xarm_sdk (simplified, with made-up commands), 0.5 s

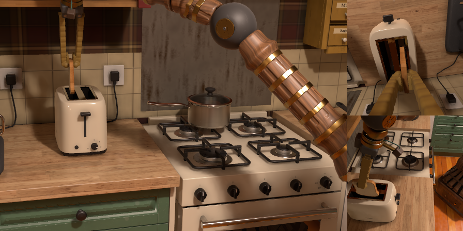R 1167 -63 311, 25 -24 -94, 71 71 0, 9. Camera -18 1401 692, 45 -84 -29, -88 -48 3
arm.set_servo_cartesian([1166.6, -62.7, 310.9, 179.9, 20.2, 135.0])
arm.set_gripper_position(54)

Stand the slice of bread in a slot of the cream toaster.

arm.set_servo_cartesian([1165.0, -64.3, 263.3, 179.9, 20.2, 134.9])
arm.set_gripper_position(57)
